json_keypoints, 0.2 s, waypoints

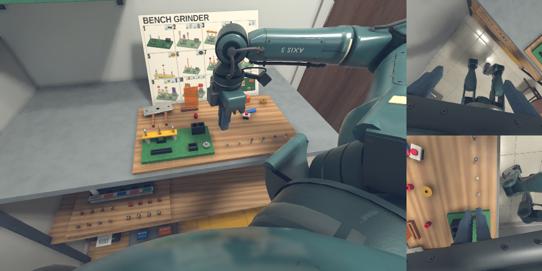R 345 -340 97, -1 0 -100, -92 38 1, 8. L 376 179 339, 0 0 -100, 0 -100 0, 110. Base. Head -40 46. Camera 91 -52 442, 53 -45 -72, -65 -76 0
{"right": {"points": [345.5, -340.6, 217.2, 357.8, -345.5, 97.2, 331.9, -334.8, 97.3]}, "left": {"points": [375.8, 179.1, 459.4, 375.9, 114.0, 339.5, 375.9, 244.0, 339.4]}, "base": [0.0, 0.0, 0.000], "head": [-0.702, 0.800]}

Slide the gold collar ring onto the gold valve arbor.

{"right": {"points": [376.6, -301.9, 227.2, 389.5, -307.1, 107.3, 364.8, -296.9, 107.2]}, "left": {"points": [375.8, 179.4, 460.3, 375.8, 114.2, 340.4, 375.9, 244.2, 340.2]}, "base": [-0.2, 0.0, 0.000], "head": [-0.694, 0.799]}
